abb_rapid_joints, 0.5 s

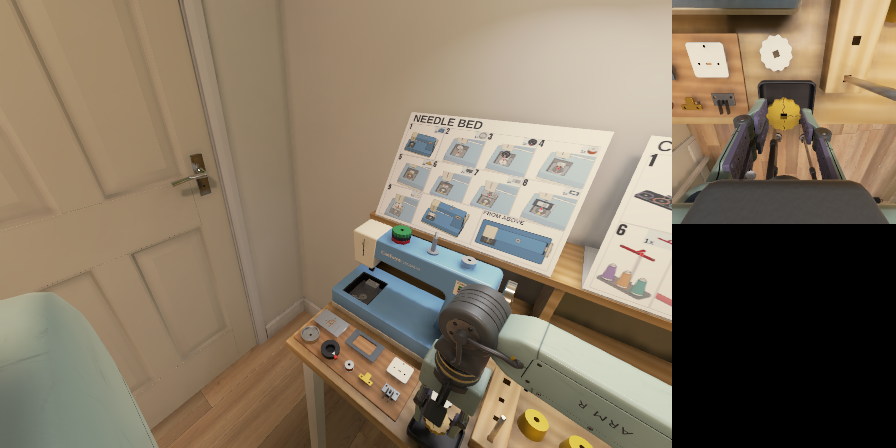R joints 55 95 -81 140 -79 92 -95, 520 83 66, 0 0 -100, 1 -100 0, 42. Torso joints 576. Base. Camera 224 60 590, 65 57 -50, 66 -75 0
MoveAbsJ [54.8,95.2,-80.5,140.0,-79.2,92.2,-95.0], vmax, fine, tool0;
g_MoveTo 41.8;
Set_torso [575.7];
Set_base [0.0,0.0,0.0];

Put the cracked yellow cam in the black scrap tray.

MoveAbsJ [55.4,94.3,-82.4,140.9,-81.2,91.5,-96.2], vmax, fine, tool0;
g_MoveTo 32.7;
